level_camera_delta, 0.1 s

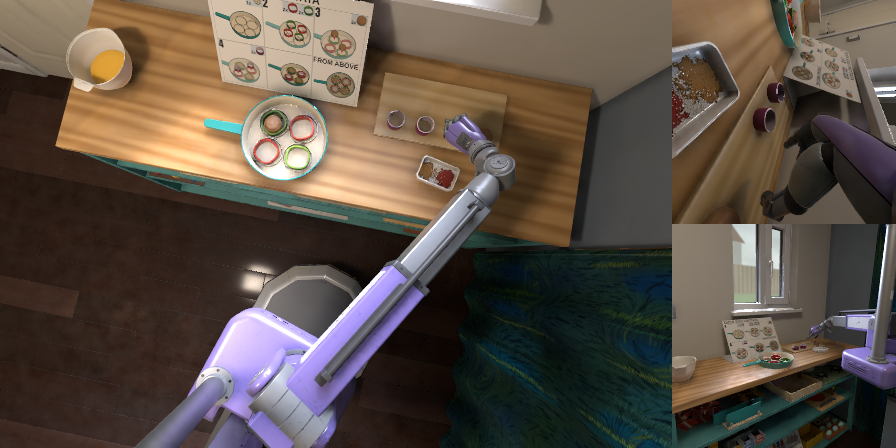R 342 1014 350, 33 75 57, -87 0 50, 40, tips 15 7 122, 15 88 122, 6 36 87, -8 31 78, -18 32 70. Base. Camera 1105, 0 100 8, 100 0 0

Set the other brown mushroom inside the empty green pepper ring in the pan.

R555504496501502499499t500500500i500500500m500500500r500500500l500500500
